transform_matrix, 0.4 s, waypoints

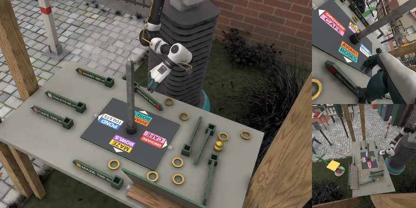R 324 -436 106, -26 -17 -95, 28 -96 9, 42, tips 15 18 124, 24 75 125, 6 75 125, -10 40 66, -21 39 60. Base. Camera 1236 -1086 1187, -55 40 -73, 55 83 4
matrix: 0.925 0.281 -0.255 0.324 0.244 -0.955 -0.167 -0.436 -0.291 0.092 -0.952 0.106; gripper: 0.042; thumb: 0.015 0.018 0.124; index: 0.024 0.075 0.125; middle: 0.006 0.075 0.125; ring: -0.010 0.040 0.066; little: -0.021 0.039 0.060
base: 0.000 0.000 0.000

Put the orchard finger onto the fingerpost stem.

matrix: 0.948 0.226 -0.222 0.294 0.181 -0.962 -0.207 -0.437 -0.260 0.156 -0.953 0.098; index: 0.024 0.076 0.125; middle: 0.006 0.076 0.126
